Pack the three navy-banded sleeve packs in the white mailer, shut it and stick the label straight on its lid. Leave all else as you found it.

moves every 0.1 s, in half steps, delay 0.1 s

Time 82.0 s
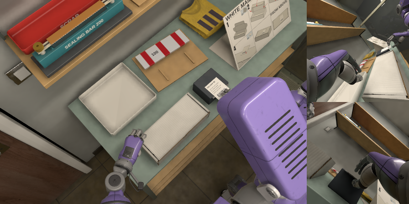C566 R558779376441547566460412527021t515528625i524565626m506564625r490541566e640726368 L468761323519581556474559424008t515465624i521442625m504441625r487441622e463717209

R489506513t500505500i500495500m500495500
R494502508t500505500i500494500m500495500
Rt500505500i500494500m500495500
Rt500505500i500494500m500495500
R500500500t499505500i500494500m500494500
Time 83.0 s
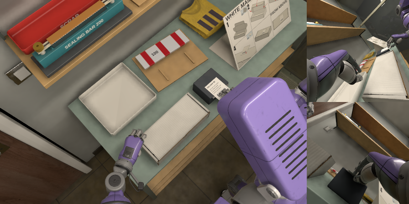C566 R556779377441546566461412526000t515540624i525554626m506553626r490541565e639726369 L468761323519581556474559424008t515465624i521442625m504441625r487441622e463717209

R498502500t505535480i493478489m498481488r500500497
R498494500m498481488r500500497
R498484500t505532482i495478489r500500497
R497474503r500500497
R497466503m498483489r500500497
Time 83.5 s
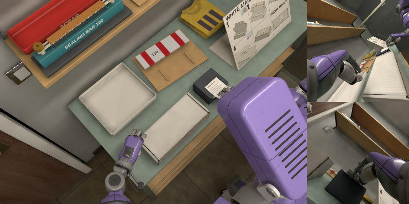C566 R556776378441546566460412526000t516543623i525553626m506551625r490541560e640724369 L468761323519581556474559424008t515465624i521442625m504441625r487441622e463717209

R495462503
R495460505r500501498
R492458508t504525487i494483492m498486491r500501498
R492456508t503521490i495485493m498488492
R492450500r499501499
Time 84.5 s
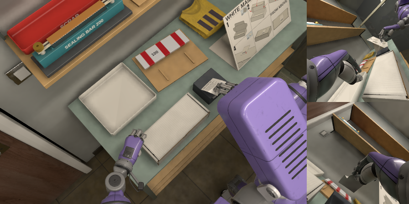C566 R543756370441547566460412526000t515543623i528550625m509551624r489542556e637722372 L468760323519581556474559424008t515465624i521442625m504441625r487441622e463717209

R416508434500498500500t504522490r500501500e392572514
R418508435i494491496m497487493e394568503 L500500502
R423510438e399562492 L508504508
R426512442500498500500t505522489i494489494m498486492e406554484 L515508519
R429512443t508525487i495485493m501486492 L523510525
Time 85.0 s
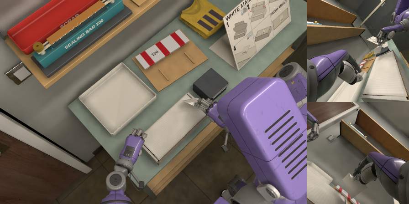C566 R522758353440546565460412526000t513545622i521550625m504549623r489543556e609739371 L470761325519581556474559424008t515465624i521442625m504441625r487441622e463718210

R431512445t508524488m501487493e429558462 L524512529
R433512446t507520491i498485494m500489494 L526512533
R439512451500498500500t506521490i495488494m500489493 L526514531
R452508462t506524487i493488493m500487491 L523512525
R467506473t506525486i493486492m500486491 L517508520
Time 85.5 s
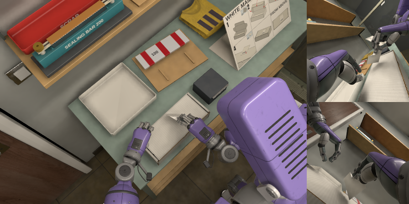C566 R505761340440546565460412525000t515547622i524548625m505549624r489543556e591751361 L476765332519581556474559424008t515465624i521442625m504441625r487441622e462721217

R482504486t506525486i494484491m499485490e488514486 L511504512
Rt505526486i493485492m498484490
Rt505526485i493484491m498484489
Rt506527484
R500498500i494482490m498483489
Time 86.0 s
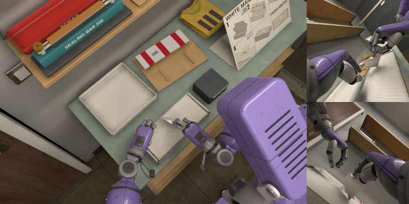C566 R503762338439546565459412525000t516547622i524548625m506549624r489543556e590753360 L478765334519581556474559424008t515465624i521442625m504441625r487441622e461721219

R500488500500498500500
R500482500501496498500
R502488500507492494500
R500498500512486491500
R500502502517482486500
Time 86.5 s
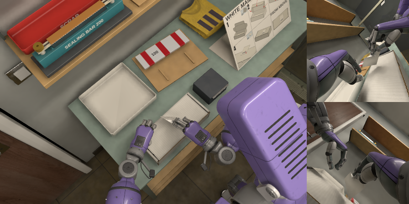C566 R503759338437546563455413518000t516547622i524549625m506549624r489543556e591750362 L478765334519581556474559424008t515465624i521442625m504441625r487441622e461721219

R500506502519478483500
R500508502520476483500
R502508500520476483500e520458532
R502508500519476485500t505526485e516458531
R500508502519476485500
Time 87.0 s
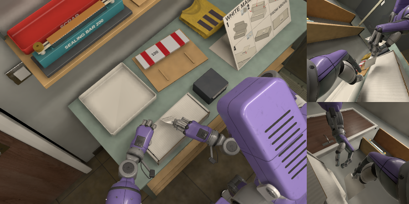C566 R503761338431544558441420491000t516547622i524549625m506549624r489543556e596741370 L478765334519581556474559424008t515465624i521442625m504441625r487441622e461721219

R500508502520476483500
R500504502520476483500
R500506502517478484500
R498506500513482487500
R500504500510488491500
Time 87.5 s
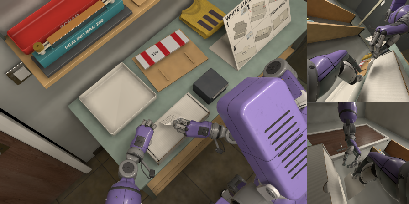C566 R502763338427545551434433466000t516547622i524549625m506549624r489543556e601731376 L478765334519581556474559424008t515465624i521442625m504441625r487441622e461721219

R500502500507492494500
hold
R500500500501498498500
R500500500
R500500500502498500500
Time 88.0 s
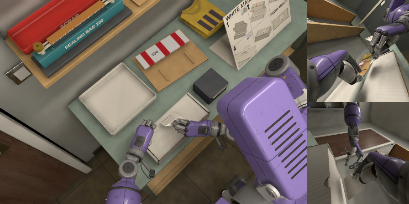C566 R503763338427546550434436461000t516547622i524549625m506549624r489543556e602729377 L478765334519581556474559424008t515465624i521442625m504441625r487441622e461721219

hold
hold
R498510500502500501500e493502498 L511504512
R498522500505498503500e493508496 L522506523
R500528500507498504500e494514493 L532508531
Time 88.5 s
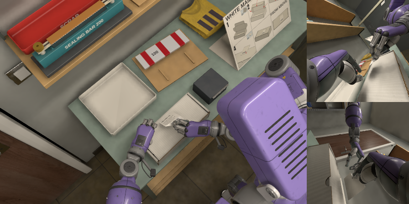C566 R502765338425544550435436458000t516547622i524549625m506549624r489543556e601730376 L480766336519581556474559424008t515465624i521442625m504441625r487441622e461722221

R500526500510498506500 L535510535
R501524498510500508500 L535510533
R503522495511500510500t504525486m498483488 L532512531
R503516497511500510500 L527514526
R503512497510500508500 L524516523
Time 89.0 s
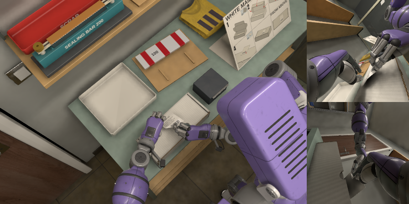C566 R503771338422533553440436452000t516547622i524549625m506549624r489543556e600735374 L489769345519581556474559424008t515465624i521442625m504441625r487441622e460723231

R501506498505500505500 L521516520
L519518518
L513520511
L508522506
L505522503
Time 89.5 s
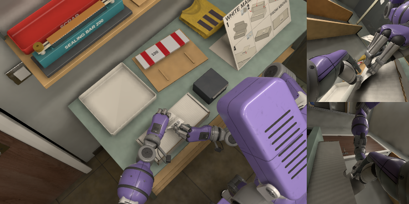C566 R503772338422530554441436451000t516547622i524549625m506549624r489543556e600736373 L493774349519581556474559424008t515465624i521442625m504441625r487441622e461727235

L500522500
L500524500
L502526500t499506502
R500498500 Lt499510503
L502516501t499515504
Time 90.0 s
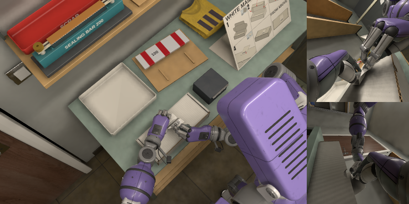C566 R503772338422531554441436451000t516547622i524549625m506549624r489543556e600736373 L493778349519580557474560424000t516454621i521442625m504441625r487441622e462731235

Lt499518505
Lt498520506
Rt503519491i495486493m499486492 Lt498522506
Rt501507497i498495498m500495497 Lt498524506
R498498500t500499500i500501500m500501500 Lt498526506
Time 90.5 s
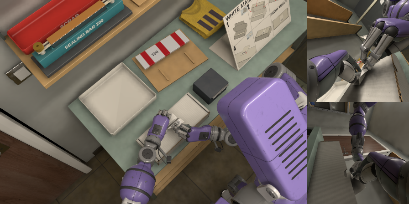C566 R503772338422530554441436451000t516546622i525548625m506549624r489543556e600736373 L493777349519580557474560424000t516455621i521442625m504441625r487441622e462731235

R496498501t500499500i500502500m500502500 Lt498528506
R496496499t500499500i500502500m500502500 Lt498530506
Rt500499500i499502500m500502500 Lt498531506
R496498499t500495500i500506500m500507500r500499501 Lt498533505
R496498499t499487500i500513500m500513500r500499505 Lt498534505
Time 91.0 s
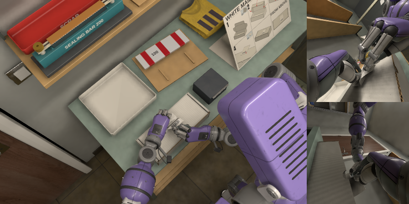C566 R502771337421530554441436451000t516541623i524554625m506554624r489543556e599736373 L493777349519580557474560424001t516457623i521442625m504441625r487441622e462731235

R496496499t499485501i499511500m500510501r501497507 Lt498535504
R496496499t499485501i499506500r501498507 Lt498536504
R496498501t498486502 Lt498537503
R498498500t497488501r500500503 Lt498538503
R498498500 Lt498539503
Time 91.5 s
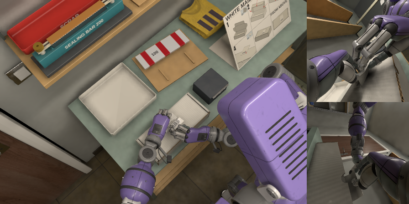C566 R501770336421530554442436451022t517527624i524564625m506564625r490540565e598736373 L493777349519580557474560424003t516459622i521442625m504441625r487441622e462731235

Rt496493501 Lt498539504
Rt496495501
R499502504t496497501 Lt497540503
Rt497499501
Rt501507500
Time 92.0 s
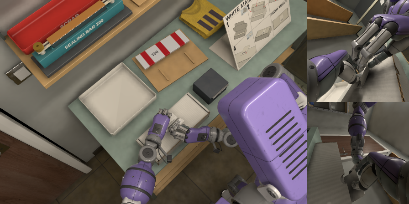C566 R501770336421530554441436451027t513522625i524564625m506564625r490540566e598736373 L493776350519580557474560424004t516461622i521442625m504441625r487441622e462731235

Rt502507499i500499500m500498500 Lt498539503
Rt503519495i499492498m500492497r500500498
Rt501503500i500500501m501500500r499500500
Rt501505499i500499500m500499500 Lt498538504
Rt501510497i499496499m500497499r500500497
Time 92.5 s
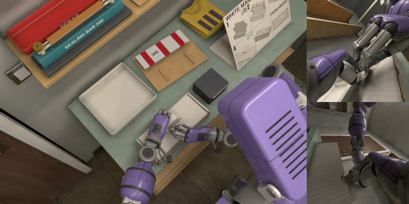C566 R501770336421530554441436451012t515534623i524561625m506561624r489540566e598736373 L493776350519580557474560424004t516461622i521442625m504441625r487441622e462731236

Rt501511497r501500497
R497502503t500503499i500499499m500499499r501500497
Rt499498501m500499500r500500497
R498500500t499495502i501501501m500500501
R501498498t500498501i500500501r500500499
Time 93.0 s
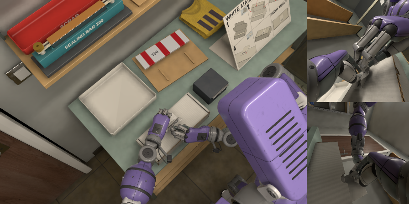C566 R501770336421530554441436451003t516540622i523558624m506557624r490540560e598736373 L493776350519580557474560424004t516460623i521442625m504441625r487441622e462731235

R504496493t501502499i499499500m500500499r500500502 Lt498538503
R508496490t501502499i499500499m500501499 Lt498537503
R509496487t500500499i500502499m500502499e500498500
R514492482t499500499i500503500m500503500e500498500 Lt498536503
R521488476t499501498i500503500m500504500
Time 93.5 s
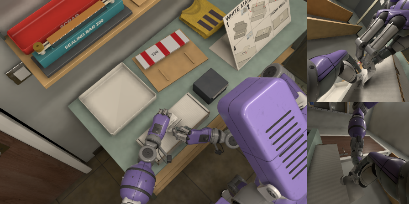C566 R503769334422530554441436451012t516533624i523560624m506559623r490540562e599736373 L493776350519580557474560424004t517461623i521442625m504441625r487441622e462731235

R526488473t499496499i500508501m500509501r500500502 Lt497535503
R527490477t499492501i501508501m500509502 Lt496535503
R517494484t500490502i501507501r500500503
R506498492t500493502m500503501 Lt496534503
Ri500502501
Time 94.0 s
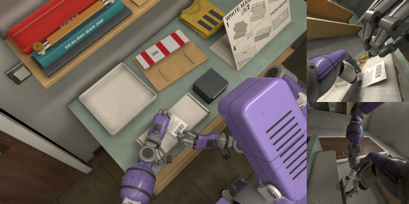C566 R509766328422530554441436451029t515525624i524569625m506569625r490540565e601738372 L493776349519580557474560424003t517460623i521442625m504441625r487441622e462731235

hold
Rt500499500
R506500507498500500500t500495500i500505500m500505501 Lt495535504
R520496514496504501500t500489500i500511500m500511501
R537494524490508502500t500490500i500510500m500511500e537488508 L501518496
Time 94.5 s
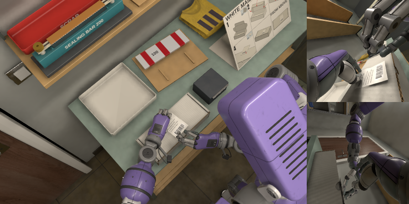C566 R511766330422531555441435452042t515519624i523576626m506575626r490540566e604738372 L493776349519580557474560424003t517460622i521442625m504441625r487441622e462731235

R554492534484510504500t500493500e553482508 L506510492t495536503
R561490547481514505500e565478507 L511508487
R560492551477518506500e566478502 L517512477
R557494556475522506500e565478498 L522516472
R553494557473522507500e561476496 L524516472t502529503
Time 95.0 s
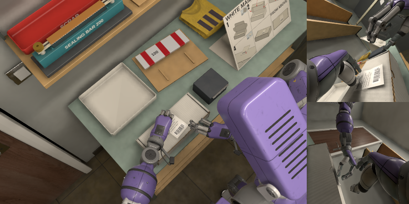C566 R526764342428538558439425474055t515512624i523581626m506582625r490540566e620732374 L496775346518580557474560424011t510468623i521442625m504441625r487441622e461728233

R551496558473522507500e557474496 L524518472t504527503
R545496551477518506500e548476494 L524518472t507525503
R537498542480516503500e540478494 L526518471t509524503
R526498531486512503500 L530518470t512524504
R514498517492508502500 L530518470t514523504
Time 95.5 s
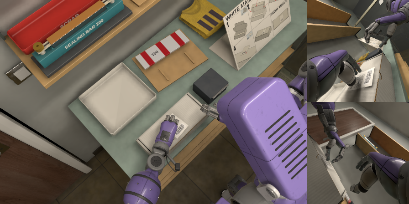C566 R537763354436547560440420499055t515512624i523581626m506582625r490540566e632726372 L502775340518580557474560424011t508467624i521442625m504441625r487441622e461727229

L526518473t514522503
R500502502 L520516481t513521502
L514516488t512520502
hold
R500500500 Lt508519502
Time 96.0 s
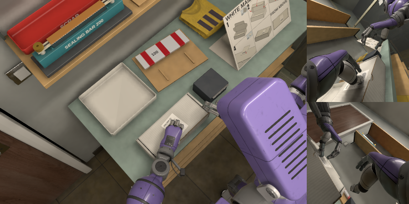C566 R538763355437548561440420501055t515512624i523581626m506582625r490540566e633725372 L505775337518580557474560424011t518467625i521442625m504441625r487441622e461727227

L505516497498500499500t507518502
Lt506517502
Lt505517502
Lt504517502
Lt504516503
Lt503516503
L508512500
L517512510t502515503
L526512521
L528512530t502514502
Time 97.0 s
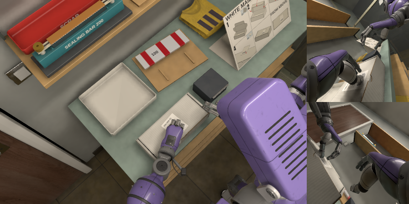C566 R538763355437548561440420501055t515512624i523581626m506582625r490540566e633725372 L507775338518581556474559424010t517467625i521442625m504441625r487441622e461727230

L521512536t501513502
L502514534
L481514533t498512502
L467514535t495511502
L463512534t492511502
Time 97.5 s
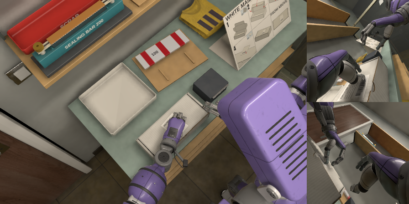C566 R539763355437548561440420501055t515512624i523581626m506582625r490540566e633725372 L507776346519581556474559424009t524466625i521442625m504441625r487441622e461727238

L462512532t490511502
L462512530t489512502
L461512518t487512502
L458512504t486512502
L460512487t487513502
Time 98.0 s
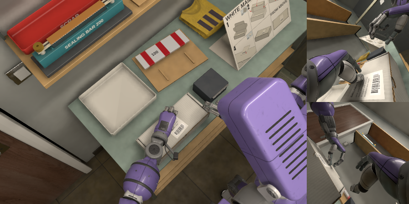C566 R539763355437548561440420501055t515512624i523581626m506582625r490540566e633725372 L498776352519581556474559424006t517462624i521442625m504441625r487441622e461728240

L463512474t490515502
L467510467t493516502
L471510464t495517502
L491510465t497518502
L512510464t499518503
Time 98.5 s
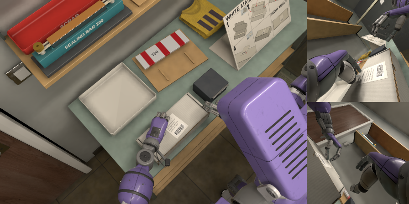C566 R538763355437548561440420501055t515512624i523581626m506582625r490540566e633725372 L491776344519580556474559424005t509462623i521442625m504441625r487441622e462729230

L527510467t501519503
L533510467t504518503
L537510466t506518503
L536510469t507516503
L532510472t508516503
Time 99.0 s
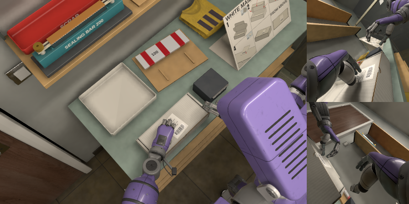C566 R538763355437548561440420501055t515512624i523581626m506582625r490540566e633725372 L499776336518580557474559424009t510465623i521442625m504441625r487441622e462728224

L529510474t508515503
L519510485t508514503
L509510494
Lt507513503
hold
L505508497t506517503i500495500m500496500r500496500
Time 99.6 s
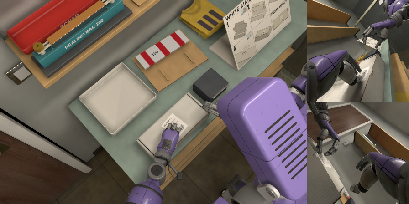C566 R538763355437548561440420501055t515512624i523581626m506582625r490540566e633725372 L502776333518581556474559424009t515466624i521442625m504441625r487441622e463728222

L505494497t505524502i500490500m500490500r500490500
L501478494t504532500i500485500m500485500r500487500
L489462482t501534498i500485500m500485500r500486500
L477450466t498526497r500490500
L467448448t497499500
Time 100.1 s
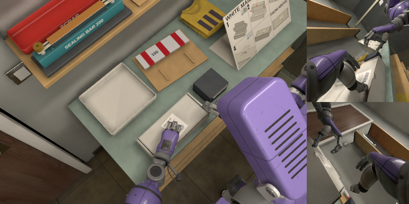C566 R538763355437548561440420501055t515512624i523581626m506582625r490540566e633725372 L500768329518581556474559423063t519502624i521423625m504423625r487423622e461720218

L460452436t498485501i500499500
L456454430t499483501
L456456430t498490500e534466418
L460460436
L466468444
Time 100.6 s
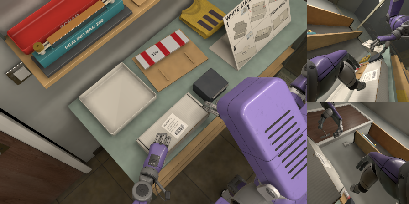C566 R538763355436548561440420501055t515512624i523581626m506582625r490540566e633725372 L489756311518581556474559423048t516485625i521422625m504422625r487422622e468709197

L474472459
L481482472
L490492486
L497498495
hold
